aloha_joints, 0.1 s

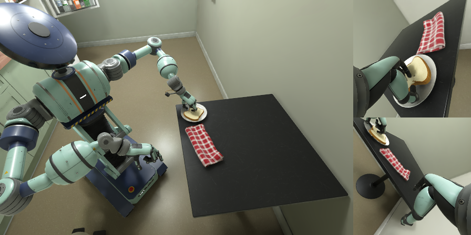R joints 89 34 -85 114 53 -60 25, 557 -12 151, 37 -8 -93, 52 84 14, 57, tips 15 -3 124, 15 95 126, 6 44 75, -10 40 66. L joints 85 96 -104 126 42 -48 54, 435 451 20, 5 9 -100, -99 -9 -5, 14, tips 17 -27 107, 17 -68 108, 6 -44 74, -10 -40 66. Torso joints 259. Camera 884 -186 826, -44 50 -75, 78 62 -5
[1.487, 1.667, -1.815, 2.200, 0.741, -0.841, 0.941, 0.15, 0.017, -0.027, 0.107, 0.017, -0.068, 0.108, 0.006, -0.044, 0.074, -0.010, -0.040, 0.066, 1.549, 0.596, -1.488, 1.989, 0.926, -1.046, 0.428, 0.59, 0.015, -0.003, 0.124, 0.015, 0.095, 0.126, 0.006, 0.044, 0.075, -0.010, 0.040, 0.066, 0.259]

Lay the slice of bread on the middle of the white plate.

[1.518, 1.704, -1.743, 2.219, 0.884, -0.886, 0.797, 0.19, 0.016, -0.023, 0.107, 0.016, -0.072, 0.108, 0.006, -0.044, 0.074, -0.010, -0.040, 0.066, 1.549, 0.596, -1.488, 1.989, 0.926, -1.046, 0.428, 0.60, 0.015, -0.003, 0.124, 0.015, 0.095, 0.126, 0.006, 0.044, 0.075, -0.010, 0.040, 0.066, 0.259]
